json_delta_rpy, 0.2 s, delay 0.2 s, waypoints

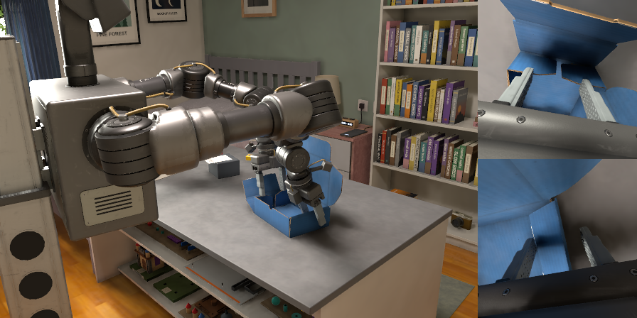R 614 -74 656, 36 0 -93, 0 -100 0, 65. L 595 107 681, 1 -16 -99, 100 -1 1, 69. Base. Camera -112 -973 1209, 45 83 -31, 87 -49 -3

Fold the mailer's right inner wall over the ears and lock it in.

{"right": {"position": {"x": 12.8, "y": -12.8, "z": -18.1}, "rotation": {"roll": -0.1, "pitch": -2.8, "yaw": 0.0}}, "left": {"position": {"x": 0.7, "y": 0.5, "z": -14.7}, "rotation": {"roll": 0.2, "pitch": 0.7, "yaw": 0.4}, "grip": 0.64}, "base": {"forward": 0.0, "left": 0.0, "turn_left": 0.1}}
